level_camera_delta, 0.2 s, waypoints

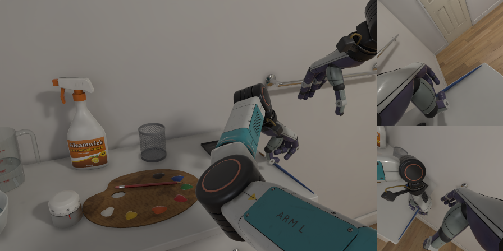R 310 212 622, 0 100 0, -36 0 93, 93, tips 15 -10 122, 21 103 119, 4 105 123, -13 105 119, -28 101 98. L 254 404 667, 0 100 -1, -91 0 -42, 6, tips 18 -30 104, 18 -66 105, 6 -36 87, -9 -31 78, -18 -32 70. Camera 435, 0 40 92, 100 1 0

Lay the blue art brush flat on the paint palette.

R500500500 L506504502501503500500t500500500i500500500m500500500r500499499l500500500
